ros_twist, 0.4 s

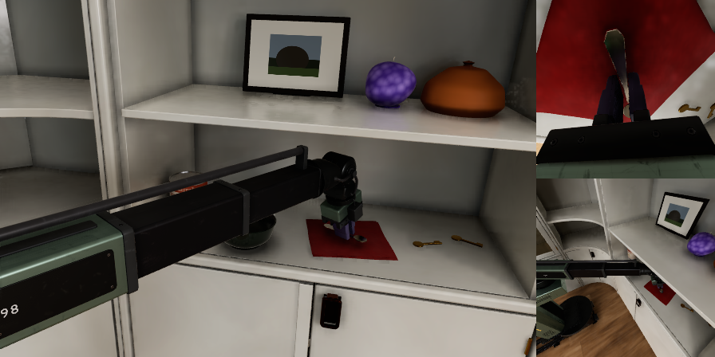R 758 -448 30, 26 -17 -95, 80 -51 31, 11. Camera -200 -437 506, 92 18 -35, 20 -98 4

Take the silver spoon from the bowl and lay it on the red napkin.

twist: {linear: {x: 0.013, y: -0.010, z: -0.020}, angular: {x: 0.31, y: 0.47, z: 0.00}}
gripper: {position: 0.000}
